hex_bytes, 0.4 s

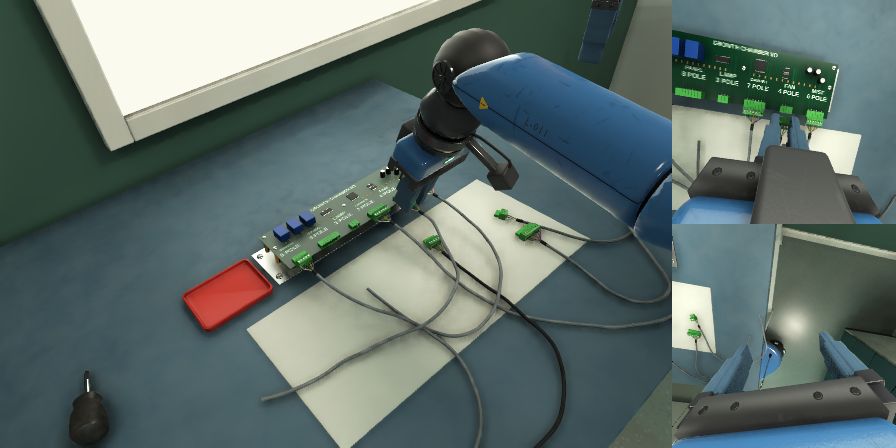R 360 284 682, -1 100 1, 52 0 85, 94. L 69 413 506, -22 94 28, 79 0 62, 15. Camera 459, -6 67 74, 100 9 0

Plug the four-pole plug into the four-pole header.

8007FF80080080080000086080082880E80C7E6FF5
